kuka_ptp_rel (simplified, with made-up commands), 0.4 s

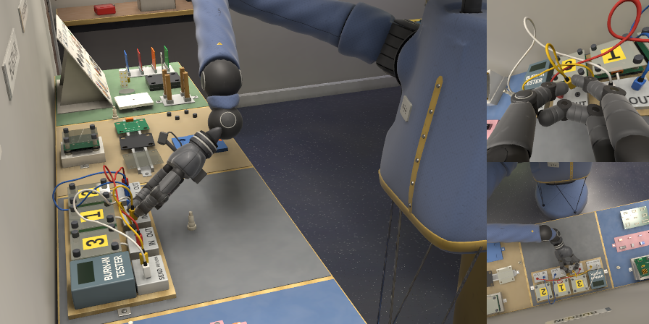R joints 112 36 -118 132 -40 -49 -93, 758 -9 93, 77 35 -54, 10 -89 -44, 0, tips 0 -10 172, 15 15 178, -15 -25 119. Torso joints 567. Base. Camera 722 1133 720, -15 -89 -42, -98 18 -4

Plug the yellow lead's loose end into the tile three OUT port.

PTP_REL {A1 -0.16, A2 -0.05, A3 -0.11, A4 -0.10, A5 0.15, A6 -0.44, A7 -0.39}
